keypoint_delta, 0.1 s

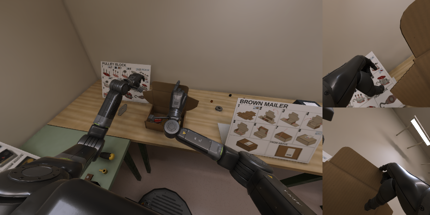R 88 368 482, 25 36 90, 10 -93 34, 76, tips 15 -13 123, 15 113 121, 7 43 74, -10 40 66, -21 39 60. L -132 409 639, 19 82 54, -27 57 -78, 33, tips 15 -13 124, 15 -80 125, 6 -43 74, -10 -40 66, -21 -39 60. Base. Head 18 44. Camera 612, 0 70 71, 100 0 0

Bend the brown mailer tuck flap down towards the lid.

R496524483501491500499516495t500500500i500489504m500500500r500500500l500500500 L500500500501497503499503496t500499500i500500500m499500500r500500500l500500500
